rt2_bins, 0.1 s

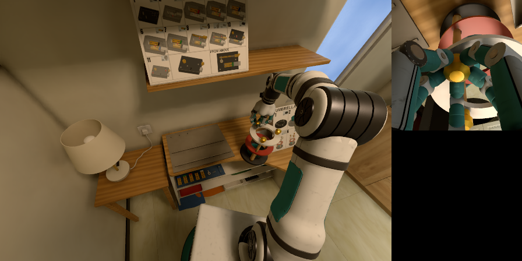R 641 -31 241, 0 0 -100, -76 -65 0, 23, tips 0 -19 146, 19 -6 146, 12 16 146, -11 16 146, -18 -6 146. Camera 19 202 817, 64 13 -75, 20 -98 0

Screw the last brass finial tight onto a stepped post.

0 128 128 128 128 128 87 240 128 117 134 142 124 136 136 140 137 119 139 136 115 124 136
